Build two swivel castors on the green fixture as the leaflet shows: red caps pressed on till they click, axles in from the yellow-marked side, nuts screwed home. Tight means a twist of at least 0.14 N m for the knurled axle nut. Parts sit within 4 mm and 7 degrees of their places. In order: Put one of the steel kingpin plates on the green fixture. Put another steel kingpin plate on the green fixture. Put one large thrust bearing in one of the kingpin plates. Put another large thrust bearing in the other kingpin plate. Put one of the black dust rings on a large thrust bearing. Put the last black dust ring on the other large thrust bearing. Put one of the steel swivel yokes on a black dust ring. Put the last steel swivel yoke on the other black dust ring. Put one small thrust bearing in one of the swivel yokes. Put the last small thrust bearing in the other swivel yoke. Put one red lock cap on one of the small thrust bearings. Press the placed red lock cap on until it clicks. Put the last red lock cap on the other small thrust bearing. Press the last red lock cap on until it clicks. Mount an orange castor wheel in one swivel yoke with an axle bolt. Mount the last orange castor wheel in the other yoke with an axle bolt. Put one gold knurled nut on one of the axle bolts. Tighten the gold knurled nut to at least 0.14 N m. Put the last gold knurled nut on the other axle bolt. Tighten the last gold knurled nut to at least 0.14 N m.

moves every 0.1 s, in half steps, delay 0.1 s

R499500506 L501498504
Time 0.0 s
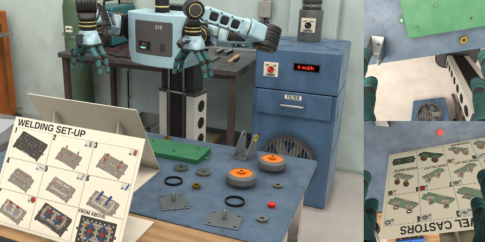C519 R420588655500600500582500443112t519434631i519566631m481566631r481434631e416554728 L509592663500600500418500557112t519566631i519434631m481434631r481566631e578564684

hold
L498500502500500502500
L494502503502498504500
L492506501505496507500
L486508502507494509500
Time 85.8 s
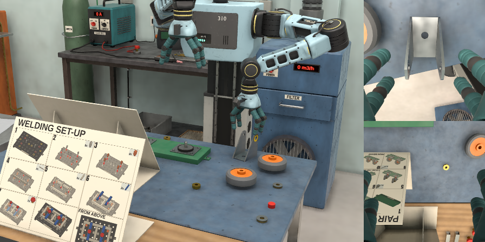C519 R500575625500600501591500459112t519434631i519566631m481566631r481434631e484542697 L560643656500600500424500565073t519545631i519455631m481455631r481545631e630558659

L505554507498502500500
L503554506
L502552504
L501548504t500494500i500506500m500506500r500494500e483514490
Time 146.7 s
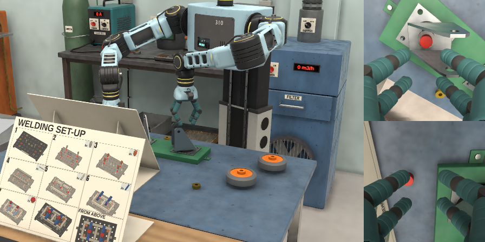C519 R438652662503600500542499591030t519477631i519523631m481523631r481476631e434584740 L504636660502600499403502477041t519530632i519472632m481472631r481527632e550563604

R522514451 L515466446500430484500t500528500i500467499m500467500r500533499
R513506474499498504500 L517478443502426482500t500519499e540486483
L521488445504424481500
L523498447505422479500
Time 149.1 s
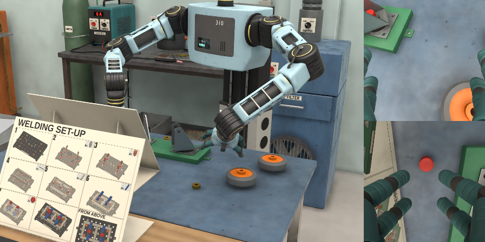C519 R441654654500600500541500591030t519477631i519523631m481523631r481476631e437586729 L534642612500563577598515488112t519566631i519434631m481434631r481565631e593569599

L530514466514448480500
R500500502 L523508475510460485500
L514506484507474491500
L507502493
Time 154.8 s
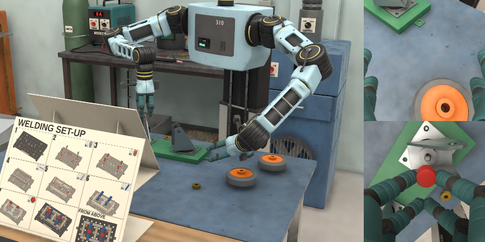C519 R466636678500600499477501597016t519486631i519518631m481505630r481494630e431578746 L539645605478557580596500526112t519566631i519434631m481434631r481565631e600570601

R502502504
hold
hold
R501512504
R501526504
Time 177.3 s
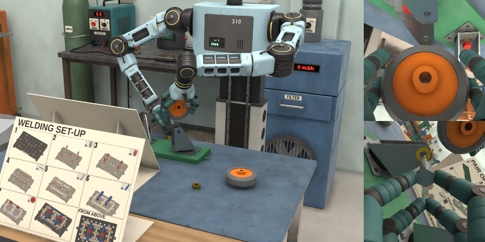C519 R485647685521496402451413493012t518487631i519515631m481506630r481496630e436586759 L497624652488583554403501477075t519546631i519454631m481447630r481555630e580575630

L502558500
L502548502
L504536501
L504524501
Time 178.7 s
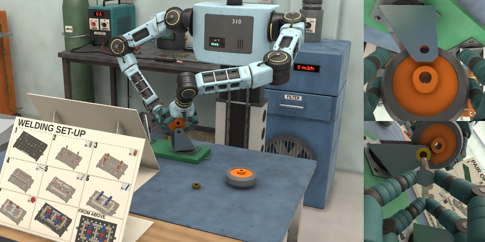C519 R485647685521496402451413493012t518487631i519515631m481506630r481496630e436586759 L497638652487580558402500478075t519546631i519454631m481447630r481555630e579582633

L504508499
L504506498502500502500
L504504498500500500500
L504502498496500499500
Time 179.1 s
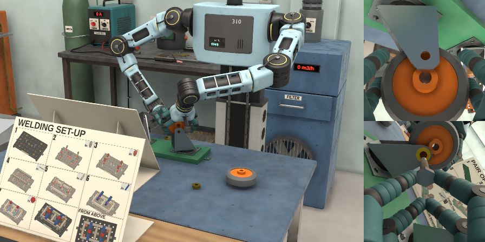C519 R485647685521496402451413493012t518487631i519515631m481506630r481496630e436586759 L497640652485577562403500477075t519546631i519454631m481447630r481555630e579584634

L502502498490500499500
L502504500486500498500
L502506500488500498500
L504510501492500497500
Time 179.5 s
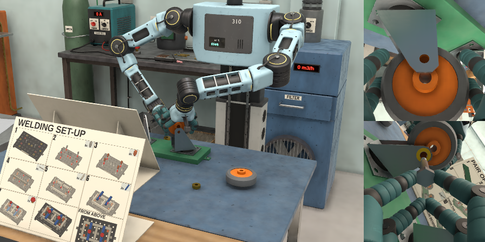C519 R485647685521496402451413493012t518487631i519515631m481506630r481496630e436586759 L497641651486580559403500477075t519546631i519454631m481447630r481555630e579583634

L502512502
L502512502498500500500
L502512502
L502512502
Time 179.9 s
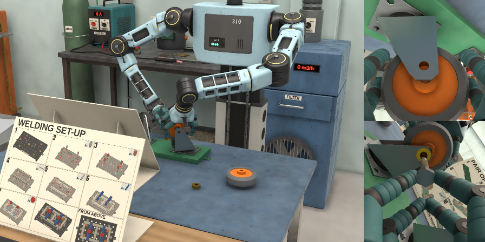C519 R485647685521496402451413493012t518487631i519515631m481506630r481496630e436586759 L497643651487582556403500477075t519546631i519454631m481447630r481555630e578583634

L504512501
L504508501
L502504502
L502502502
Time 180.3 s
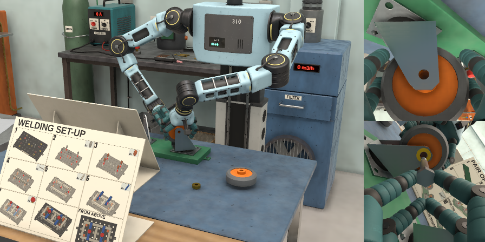C519 R485647685521496402451413493012t518487631i519515631m481506630r481496630e436586759 L497646651487582556403500477075t519546631i519454631m481447630r481555630e578584635

hold
hold
hold
Ri500475487
R504498498 L504496501500496500500
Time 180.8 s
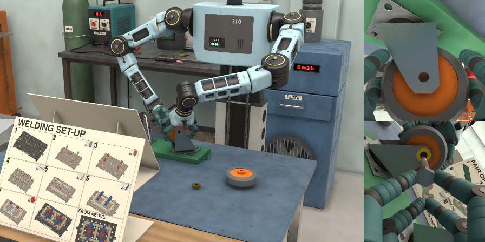C519 R485647685521496402451413493012t518487631i519515631m481506630r481496630e436586759 L497646651487582556403500477075t519546631i519454631m481447630r481555630e578584635

R503498496500498500500 L504496501498494500500
R503498492500496500500
R501498490500494500500
R500498488500494500500 L502498500500498500500
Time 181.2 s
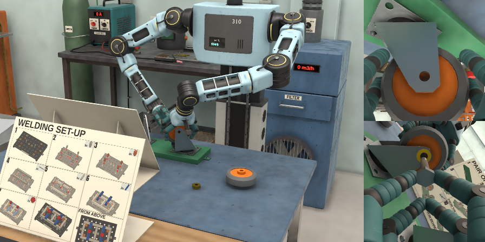C519 R485647684522496403451413492012t518487631i519515631m481506630r481496630e436586759 L497646651486583555403500475075t519546631i519454631m481447630r481555630e579584634

R500498486498494500500
R502498486498494500500
R502498486498494500500 L504496501
R502498488
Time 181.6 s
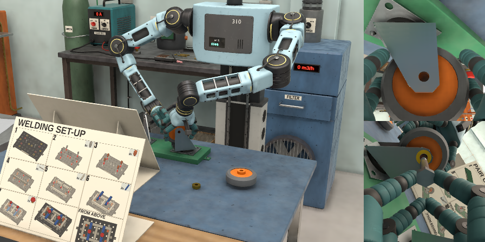C519 R485647682526496403451413491012t518487631i519515631m481506630r481496630e436586758 L497646651485583554403500474075t519546631i519454631m481447630r481555630e579584634

R504498487
R506498487
R506498487
R506498487
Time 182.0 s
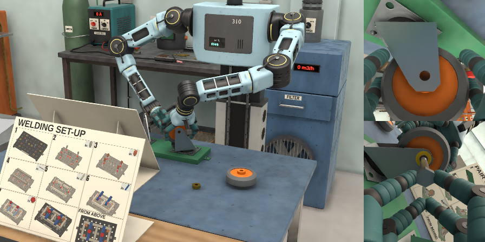C519 R485647680527495404451413490012t518487631i519515631m481506630r481496630e436586757 L497646651485583554403500474075t519546631i519454631m481447630r481555630e579584634

R506498485
R506498485
R506498487 L502498502
R506498487
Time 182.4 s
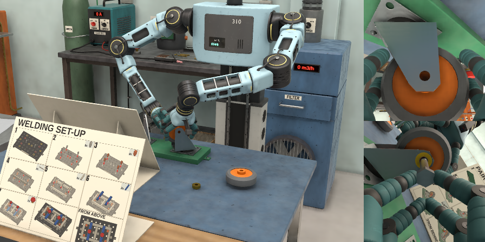C519 R486647677527495404451413490012t518487631i519515631m481506630r481496630e436587756 L497646651485583554403500474075t519546631i519454631m481447630r481555630e579584634

R506498487
R506498487
R506498487
R506500487
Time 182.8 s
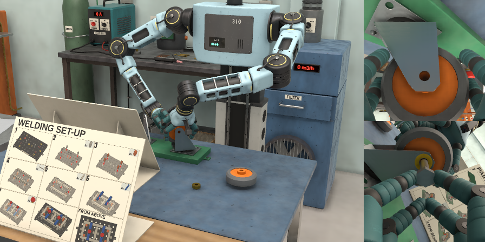C519 R487647675527495404451413490012t518487631i519515631m481506630r481496630e436588756 L497646651485583554403500474075t519546631i519454631m481447630r481555630e579584634

R506500487
R506500487
R504498487
R504498487
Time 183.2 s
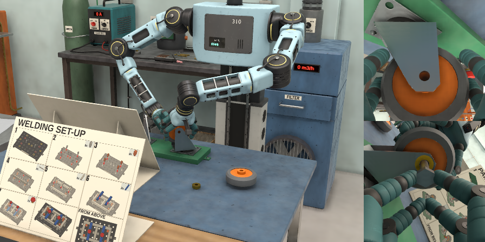C519 R487647672527495404451413490012t518487631i519515631m481506630r481496630e437589754 L497646651485583554403500474075t519546631i519454631m481447630r481555630e579584634

R506498485
R506498485
R506498485
R506498487
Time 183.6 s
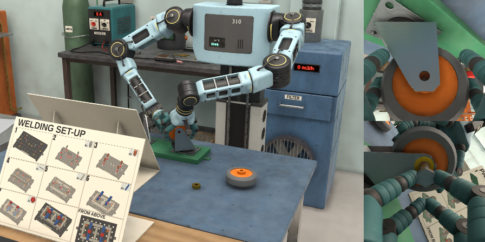C519 R488647670527495404451413490012t518487631i519515631m481506630r481496630e437590753 L497646651485583554403500474075t519546631i519454631m481447630r481555630e579584634

R506498487
R506498487
R506498487
R506498487
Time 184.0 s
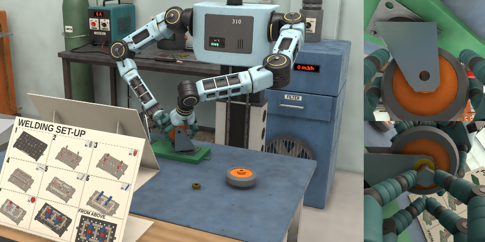C519 R488647667527495404451413490012t518487631i519515631m481506630r481496630e437590752 L497646651485583554403500474075t519546631i519454631m481447630r481555630e579584634

R506498487
R507498489
R505498491
hold
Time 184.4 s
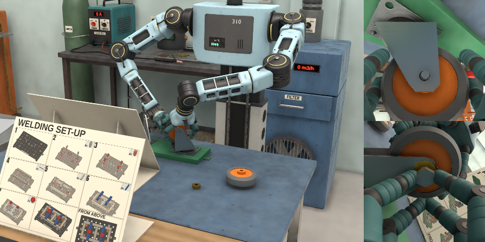C519 R489647665527495404451413490012t518487631i519515631m481506630r481496630e437591751 L497646651485583555403500474075t519546631i519454631m481447630r481555630e579584634

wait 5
R504498499
hold
hold
Rt500507497i500486494m500489494r500511494
Rt501500500i500499500m500499500r500499500
Rt500498500i500502500m500502500r500498500
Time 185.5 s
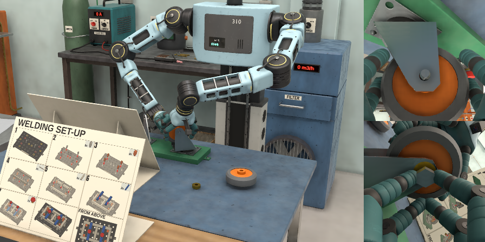C519 R489647665527495404451413490013t518486631i519515631m481507630r481496631e438592751 L497646651485583555403500474075t519546631i519454631m481447630r481555630e579584634

Rt500496500i500504500m500504500r500496500
Rt500492500i500508500m500512500r500487500
Rt500491500i500509500m500512500r500486500
Rt500491500i500504500
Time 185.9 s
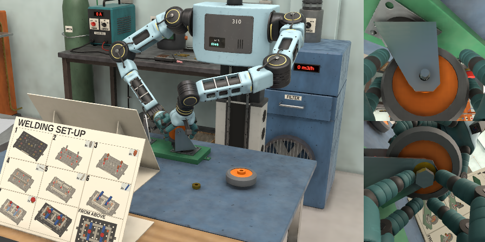C519 R489647665527495404451413490023t518481631i519521631m481513631r481488631e438592751 L497646651485583554403500474075t519546631i519454631m481447630r481555630e579584634

Rt500493500i500499500
Rt500495500
Rt500497501i500497500
Rm500501500
Rt500500501
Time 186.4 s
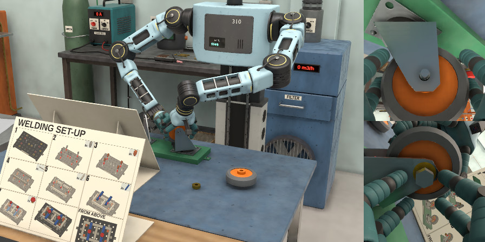C519 R489647665527495404451413490031t518474631i519521631m481520631r481479631e438592751 L497646651485583554403500474075t519546631i519454631m481447630r481555630e579584634

R502498504502500502500
R501498510t500501500
R496496517504502501500t500501500
R493492525506502501500t500504500
R491484523506502503500t500504500
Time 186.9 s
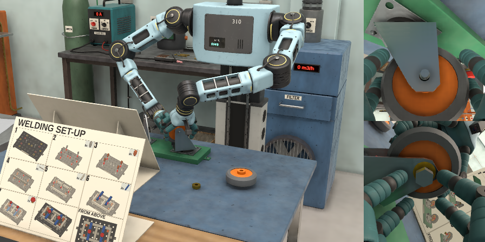C519 R489647666527497404451413489030t518474631i519521631m481521631r481479631e437591752 L497646651485583555403500474075t519546631i519454631m481447630r481555630e579584634

R488476516t500504500
R489474505502500502500
R491478495
R497486490
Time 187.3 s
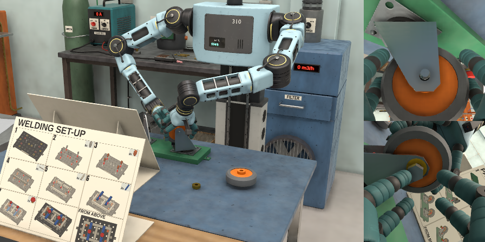C519 R487644669526500403452413487026t518479631i519521631m481521631r481479631e435586755 L497646651485583554403500474075t519546631i519454631m481447630r481555630e579584634

R502492488
R504496487
R505498489
R505500493
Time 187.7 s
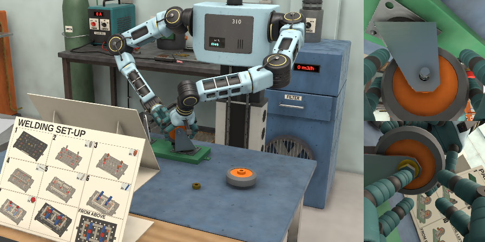C519 R486642667526500404452413487026t518479631i519521631m481521631r481479631e435585755 L497646651485583554403500474075t519546631i519454631m481447630r481555630e579584634

hold
hold
Rt500499500
hold
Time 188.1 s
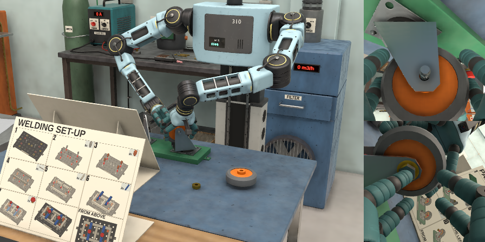C519 R486642666526500404452413487025t518480631i519521631m481521631r481479631e435586755 L497646651485583554403500474075t519546631i519454631m481447630r481555630e579584634

hold
R501498504
R500498512
R497494527498500502500
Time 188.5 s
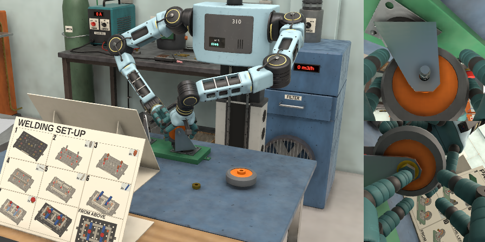C519 R486642666526500404452413487026t518479631i519521631m481521631r481479631e435586755 L497646651485583554403500474075t519546631i519454631m481447630r481555630e579584634

R497488541493496507500t500494500i500506500m500506500r500493500 Lt500507500i500493500m500544497r500455498
R498474551482492516500t500482500i500518500m500518500r500482500 Lt500517500i500482500m500534504r500464505
R505456554471484528500t500471500i500529500m500529500r500470500 Li500483500m500531505r500467506
R512436547457476540500t500464500i500537500m500537500r500463500 Lt500511500m500529506r500469506
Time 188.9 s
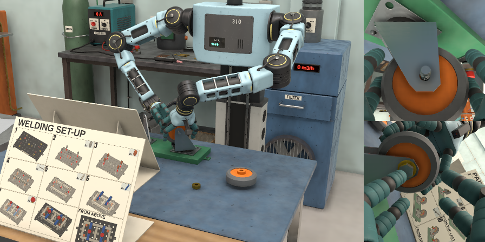C519 R486640673529497404457410490045t518469631i519530631m481530631r481470631e434583758 L497646651485583555403500474095t519556631i519445632m481446632r481556632e579584634

R521422536446468549500t500472500i500531500m500531500r500469500 Lm500528505r500470505
R525418523436462554500t500483499r500480499 Lm500527504r500472504
R524418517431458557500t500493499 L504502501m500525503r500473503
R521424509429456557500i500503499 L504498499m500524502r500475503
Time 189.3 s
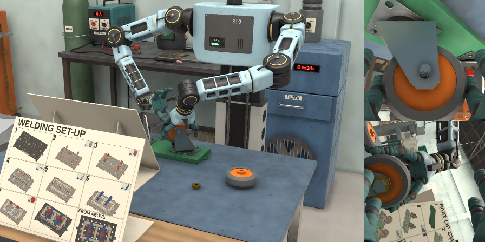C519 R489627678548480415483402513112t518436631i519564632m481564632r481436632e433577760 L497645651485582555403500474110t519563631i519437631m481445635r481556634e579584634

R519432506426454556500e489484477 L505490495m500522502r500476502
R514440500426452554500 L508474485m500520502r500478502
R512448497426452552500 L511454474m500519501r500479502
R511456493426452552500 L516434466m500518501r500482501
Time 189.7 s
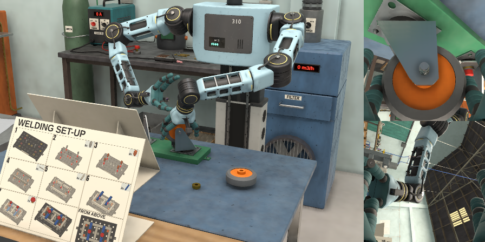C519 R492616680575469442504414551112t518434631i519565631m481565631r481435631e432574758 L498643650485583554403500474111t519563631i519437631m481444635r481555635e580583634

R511462491424450550500 L525420461498502500500t500494500i500506500m500502500r500497500
R511466489423450548500 L535420459494506501500t500488500i500512500m500490498r500509498
R509470489425450546500 L546426464492510499500i500512500m500482496r500518496
R509474489425450546500 L555436473490512497500t500489500i500512500m500485496
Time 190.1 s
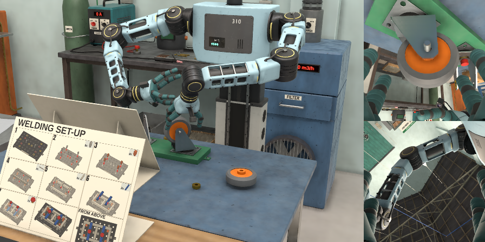C519 R494610679595476479505446584112t518434631i519565631m481565631r481435631e430575751 L502631643486584553403499475095t519555631i519444631m481446635r481553635e584578630

R509478489425450546500 L564444478487514496500t500489500i500512500r500508497
R509482489427450547500e495484432 L568448483483514496500t500489500i500512500
R509484489427450547500 L570450483483514496500t500489500i500512500r500502499
R508486487427448547500 L573452485482514498500t500489500i500512500
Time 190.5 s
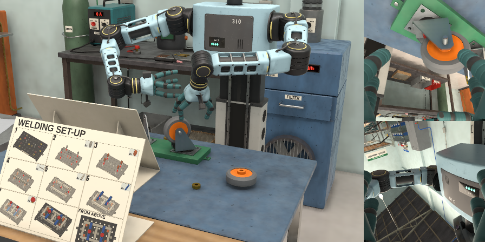C519 R495607678599500513487485598112t518434631i519565631m481565631r481435631e430575741 L512622639491588546402499483069t519542631i519457631m481436631r481564631e591572627

R510488487429448547500 L572452483482516498500t500489500i500512500
R510490487430446549500 L573452485482516498500t500488500i500512500m500499500
R511492489432446549500 L573452485481514496500t500495500i500504500m500501501r500498501
R509494489432444551500 L571452485481514496500t500493498i500511498m500515503r500484503
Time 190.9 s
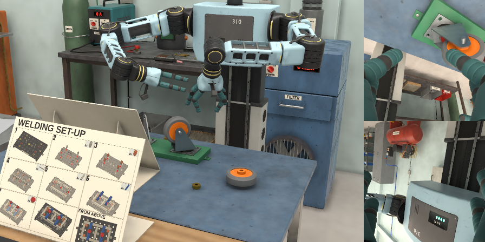C519 R496606676587536535457517589112t518434631i519565631m481565631r481435631e430570731 L523614636494593537400498491043t519529631i519470631m481435631r481564631e601566625

R509498489434444551500 L571454485480514499500t500496500i500505500m500504500r500495500
R508500487436444550500 L571452485480514499500m500509499r500490499
R510504487438442552500e508462455 L573454487478512499500m500506498r500494498
R510504487438440552500 L573452487478512499500m500508499r500491499
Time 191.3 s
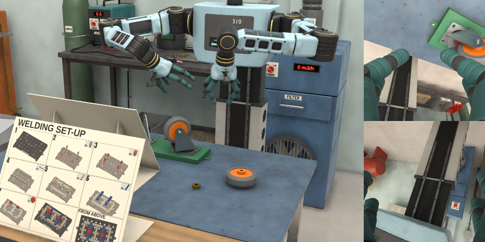C519 R496607674559572538426529560112t518434631i519565631m481565631r481435631e431566723 L535606633497597526400497499033t519524631i519476631m481443632r481555632e611561624

R510506487438440552500 L573452487478512499500m500510499r500490500
R512510484440440550500 L573454487478514499500m500510500r500489500
R515514478439440544500 L571454487477514497500m500511500r500489500
R524520463441442532500 L565458488477512497500m500512500r500489500
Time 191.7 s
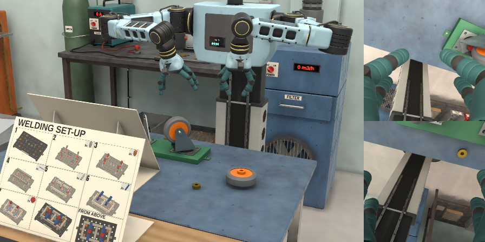C519 R497609671523595522404518521112t518434631i519565631m481565631r481435631e433560716 L547599630498599513400498506032t519524631i519476631m481454631r481543631e622556626

R537528443444442517500 L559460489480510499500m500511500r500489500
R554538417449444496500 L547470492484508498500m500511500r500488500
R571548392453444480500e528532454 L533476494488506500500m500512500r500488500
R583558375456446467500 L520486497494504499500m500511500r500495500e515486508
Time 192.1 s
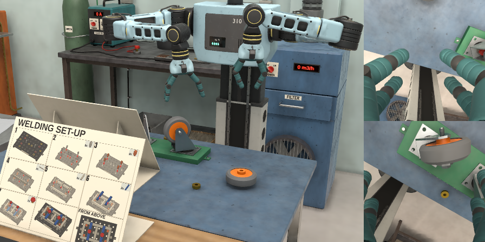C519 R504614660512599496402511483112t518434631i519565631m481565631r481435631e436560709 L556593628499600502401499512032t519524631i519476631m481467631r481531631e631553630

R588566366453448462500 Lm500506500r500495500e506494503
R591572361449452460500 Lm500504500
R592576363445456461500
R592578365439460463500
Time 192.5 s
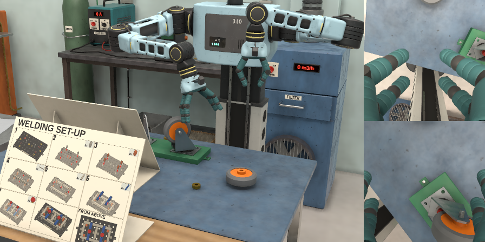C519 R519625637535591479416521451112t518434631i519565631m481565631r481435631e442568701 L558591628500600500401500513032t519524631i519476631m481475632r481525632e633552631

R590580368433466466500
R585576376432472472500
R575570390435480478500
R558556414444488485500
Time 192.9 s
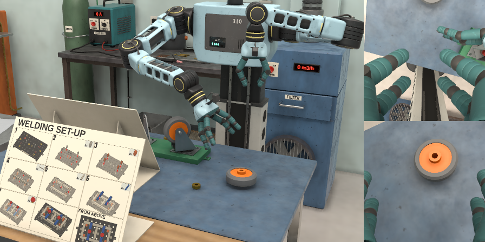C519 R535637615557572461432514428112t518434631i519565631m481565631r481435631e454582694 L558591628500600500401500513032t519524631i519476631m481476631r481524631e633552631

R541542438456494489500
R522526465473500493500
hold
hold
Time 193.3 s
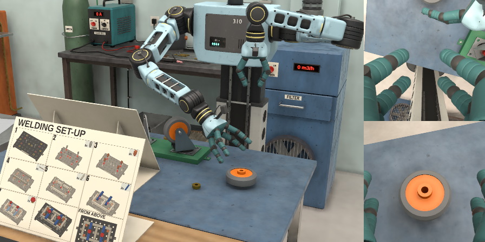C519 R543643604563558449436501423112t518434631i519565631m481565631r481435631e464591692 L558591628500600500401500513032t519524631i519476631m481476631r481524631e633552631

hold
hold
hold
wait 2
R497498504
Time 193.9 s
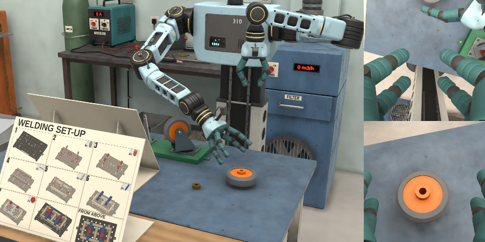C519 R543644604563558447436500424112t518434631i519565631m481565631r481435631e464592692 L558592628500600500401500513032t519524631i519476631m481476631r481524631e633552631

hold
hold
hold
hold
R502508502
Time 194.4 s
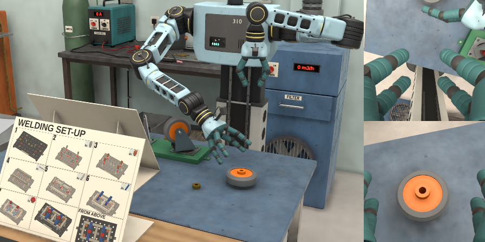C519 R542644604563557447435500424112t518434631i519565631m481565631r481435631e464592693 L558592628500600500401500513032t519524631i519476631m481476631r481524631e633552631

R506520499500498500500
R512536497
R515548494
R519554492
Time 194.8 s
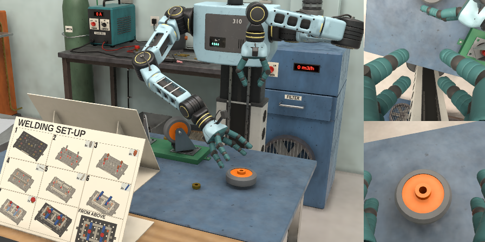C519 R544648603563558448436500423112t518434631i519565631m481565631r481435631e466593692 L558591628500600500401500513032t519524631i519476631m481476631r481524631e633552631

R523552489
R525546487 L499498504
R522540485t500506500i500494500m500495500r500506500
R518530486t500512500i500488500m500489500r500512500
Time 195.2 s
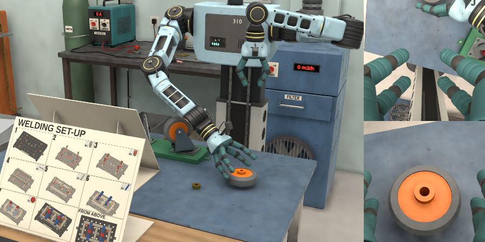C519 R548657601563557448437501423112t518434631i519565631m481565631r481435631e475598691 L558591628500600500401500513032t519524631i519476631m481476631r481524631e633552631

R513522490t500512500i500488500m500489500
R507512495t500511500i500488500m500490500r500511500
R504504499t500510500i500490500r500498500
Rt500505501i500492502m500491502r500510502 L498500502
